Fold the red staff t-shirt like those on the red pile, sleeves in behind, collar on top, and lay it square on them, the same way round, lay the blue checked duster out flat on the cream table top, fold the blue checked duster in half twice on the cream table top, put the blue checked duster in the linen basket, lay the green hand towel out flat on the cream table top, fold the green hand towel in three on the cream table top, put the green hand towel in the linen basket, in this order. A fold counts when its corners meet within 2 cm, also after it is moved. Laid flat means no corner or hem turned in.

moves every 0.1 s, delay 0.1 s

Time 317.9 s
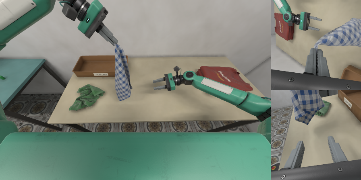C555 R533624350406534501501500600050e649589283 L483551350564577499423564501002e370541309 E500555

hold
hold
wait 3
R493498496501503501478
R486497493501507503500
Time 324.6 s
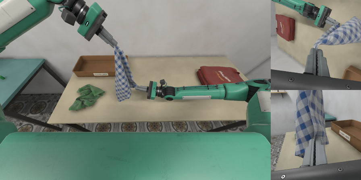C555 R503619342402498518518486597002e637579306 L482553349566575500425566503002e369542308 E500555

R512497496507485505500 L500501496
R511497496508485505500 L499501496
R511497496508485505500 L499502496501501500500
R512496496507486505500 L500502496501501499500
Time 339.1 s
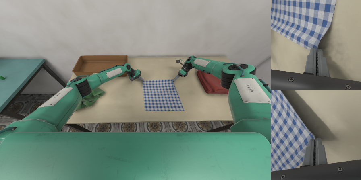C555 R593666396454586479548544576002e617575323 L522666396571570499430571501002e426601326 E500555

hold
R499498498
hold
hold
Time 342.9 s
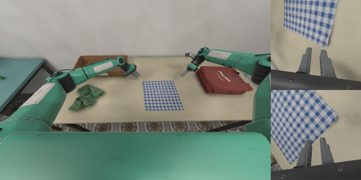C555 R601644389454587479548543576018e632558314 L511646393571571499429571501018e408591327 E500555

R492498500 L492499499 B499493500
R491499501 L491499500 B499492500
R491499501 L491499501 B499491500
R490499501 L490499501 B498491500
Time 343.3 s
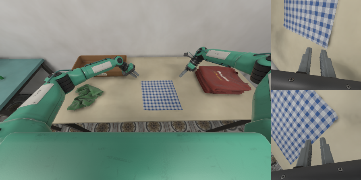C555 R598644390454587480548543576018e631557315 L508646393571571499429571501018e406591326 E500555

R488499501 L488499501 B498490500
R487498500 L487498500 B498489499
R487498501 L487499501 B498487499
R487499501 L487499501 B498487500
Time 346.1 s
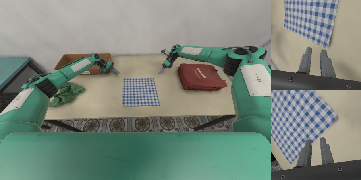C555 R554644398455587479547543577018e611558329 L464646401571570500430571501018e388590317 E500555

R493499500 L493498500 B499492500
R494499499 L493499499 B499494500
R494499500 L494499500 B499495500
R495499499 L495499500 B499496499
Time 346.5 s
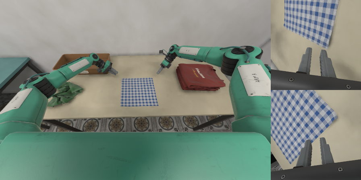C555 R551644398455587479547543577018e609559329 L461647401571571500429571500018e386589316 E500555

R497499499 L497499499 B499497500
R499499499 L499499499 B500498500
hold
L500499499
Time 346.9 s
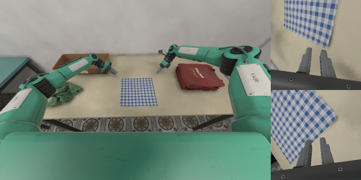C555 R550644399455587479547543577018e608559330 L460647401571571500429571500018e386589316 E500555

hold
hold
hold
hold
hold
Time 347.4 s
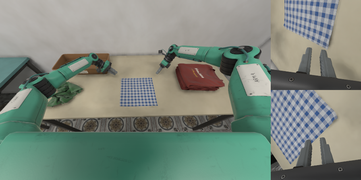C555 R550644398455587479547543577018e608559330 L460647401571571500429571500018e387589316 E500555

R498499499501500501500
R494498501502499503500
R489497503504498505500
R484496506507497507500e494503502
R478494509510497510500e493500503
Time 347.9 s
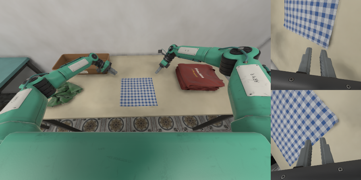C555 R547644400451585481544543579018e608560330 L460647401571571500429571500018e387589316 E500555

R473491512512497512500e493503503
R470489514515497513500e494505503
R467487517518498514500e494504503
R466485520520499514500e493505503
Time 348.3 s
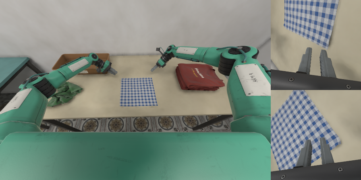C555 R536641405438578493534535587018e607559330 L460647401571571500429571500018e387589316 E500555

R466482523522500514500e492508504
R468480526523502513500e492505502
R472480528525504511500e492507503
R476479530526507508500e493507502
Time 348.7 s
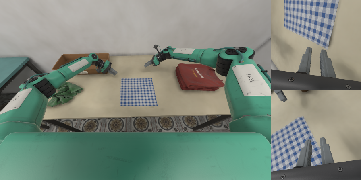C555 R522634415424563515529512595018e605560331 L460647401571571500429571500018e387589316 E500555

R482480530525510505500e493505502
R488482530524512501500e492504502
R495489528522514497500e491506503
R502495525519516493500e492506502
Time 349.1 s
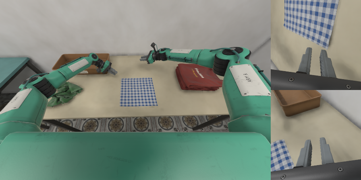C555 R513626428423546545541480589018e603561332 L460647401571571500429571500018e387589316 E500555

R509503520515517488500
R514509515510516483500e491507503
R518516508505515480500e490504503
R521520502500514477500e490505503
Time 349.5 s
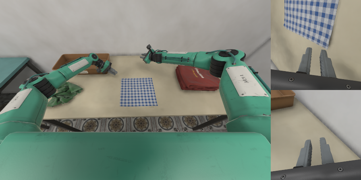C555 R516627438445544571553454571018e601564333 L460647401571571500429571500018e387589316 E500555

R524524496496511475500e490506503
R526525490491508475500e491507503
R526524485487506475500e491506502
R525523480484503477500e493508501
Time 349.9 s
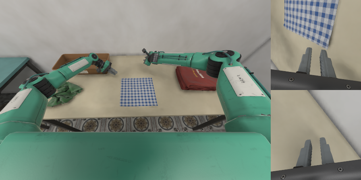C555 R526637437476562575545439565018e599565333 L460646401571570500430571500018e387589316 E500555

R523520478482500480500e493509501
R521517476480498483500e493510501
R518514474479496486500e493509501
R515511473479494490500e494510501
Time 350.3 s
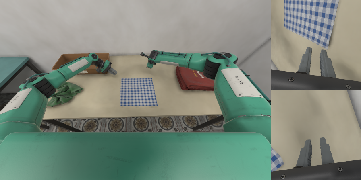C555 R536646429498583556528447580018e597568333 L460646401571570500430571500018e387589316 E500555

R511508474479493493500e494509500
R508506474480492495500e493510500
R505504475482491498500e495509500
R504501477484491500500e495508501
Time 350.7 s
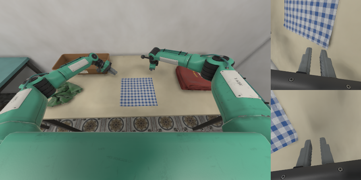C555 R540651418505596528513472595018e596572333 L460647401571571500429571500018e387589316 E500555

R503500480486492501500e495506501
R501499482488493501500e494506501
R500498486490494502500
R500498489493496502500
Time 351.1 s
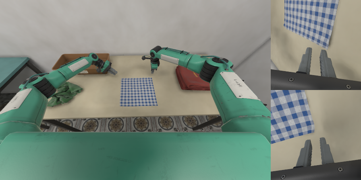C555 R541651409502600507501493600018e596574333 L460646401571571500429571500018e387589316 E500555

R501498493496497501500
R501499496
hold
hold
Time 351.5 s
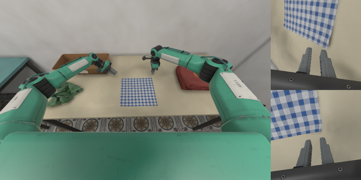C555 R541651406500600500496500600018e596574333 L460646401571571500429571500018e387589316 E500555

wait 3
R502499499
hold
R502499499
hold
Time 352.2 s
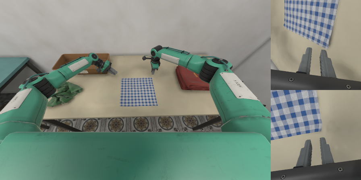C555 R542651406500600500496500600018e596574332 L460646401571570500430571500018e387589316 E500555

hold
R500499499500500500512 L501500499499497501512
R500500499 L503501500497493503500
R500501498 L504501501496489504500
R501502499 L504502502495486505500
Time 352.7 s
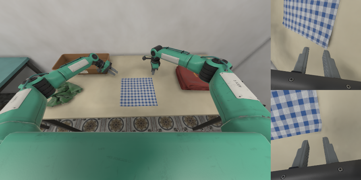C555 R542651406500600500496500600030e596574332 L461647401570572502428570495030e386588316 E500555

R501502499 L504503501494486506500
L505503501494486506500
R501501498 L505503501494485506500e504490507
R501502498 L505503501494485506500
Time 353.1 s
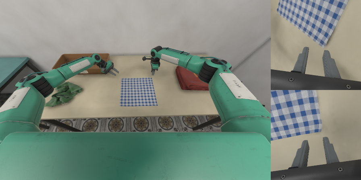C555 R542652406500600500496500600030e596575332 L462649402562578509426562474030e385586316 E500555

R501502499 L504502502494485506500
R500502499 L504503501494486506500
L504503501494486506500
R500501498 L504503500494485506500
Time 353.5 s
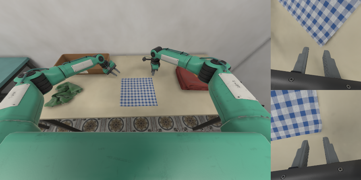C555 R542654406500600500496500600030e596576332 L464651403553584514429552453030e387582319 E500555

R500501498 L504503500495485506500
R500502499 L504503500495486506500
R500502499 L504503500494486506500e515490512
R501502499 L504503500494485506500e516491512
